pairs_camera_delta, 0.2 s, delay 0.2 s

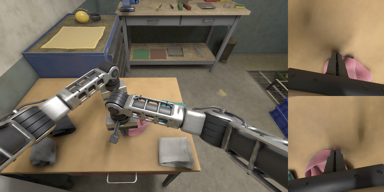R -80 157 549, 0 66 75, -100 7 -6, 3. L -138 38 655, 0 66 75, 91 -31 28, 3. Base. Head 0 49. Camera 1347, 0 -66 -75

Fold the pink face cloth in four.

R: position x=+9 y=-35 z=-25 rotation rx=+1.8 ry=-2.9 rz=-10.2 grip=-2 | L: position x=-12 y=-28 z=-32 rotation rx=+2.8 ry=-1.7 rz=-7.6 grip=-3 | base forward=+0 left=+0 turn_left=+0.0 | head pan=-0.2 tilt=+0.1
